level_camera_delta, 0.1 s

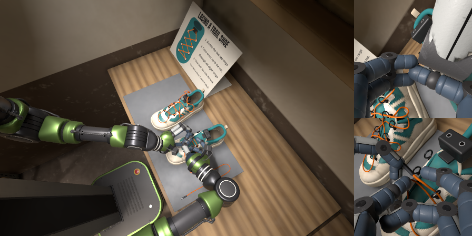R 68 666 192, -8 55 83, 95 30 -11, 0, tips 0 -10 145, 12 18 146, -12 -21 97. L 60 659 230, 88 21 43, 7 83 -55, 0, tips 0 4 129, 12 -4 131, -12 -4 130. Base. Camera 800, 0 91 41, 100 0 0

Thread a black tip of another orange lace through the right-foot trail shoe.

R503501501500500500500t500501500i500500500m500499500 L500500500500500500501t500497498i500503498m500501499 B500500500
